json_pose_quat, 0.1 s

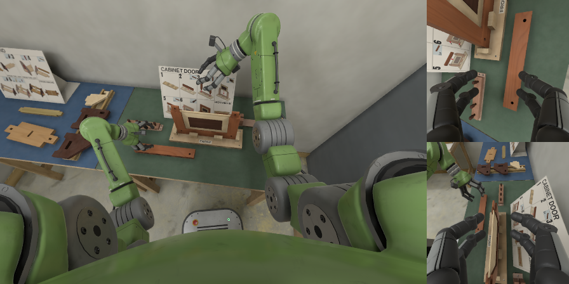R 606 -10 379, 7 71 -70, 99 -15 -6, 46, tips 18 -31 146, 18 31 146, -18 31 146, -18 -31 147. L 502 269 154, 36 -33 -87, -91 9 -41, 72, tips 19 44 146, 18 -44 146, -18 -44 147, -18 44 146. Base. Head -5 62. Camera 98 -5 817, 47 -4 -88, -8 -100 0
{"right": {"position": [0.606, -0.010, 0.379], "rotation": [0.273, -0.707, -0.591, -0.275], "gripper": 0.046, "thumb": [0.018, -0.031, 0.146], "index": [0.018, 0.031, 0.146], "middle": [-0.018, 0.031, 0.146], "ring": [-0.018, -0.031, 0.147]}, "left": {"position": [0.502, 0.269, 0.154], "rotation": [0.034, -0.627, 0.737, -0.251], "gripper": 0.072, "thumb": [0.019, 0.044, 0.146], "index": [0.018, -0.044, 0.146], "middle": [-0.018, -0.044, 0.147], "ring": [-0.018, 0.044, 0.146]}, "base": [0.000, 0.000, 0.000], "head": [-0.082, 1.081]}

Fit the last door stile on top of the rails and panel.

{"right": {"position": [0.606, -0.010, 0.380], "rotation": [0.275, -0.707, -0.591, -0.276]}, "left": {"position": [0.496, 0.282, 0.118], "rotation": [0.094, -0.622, 0.750, -0.206]}}
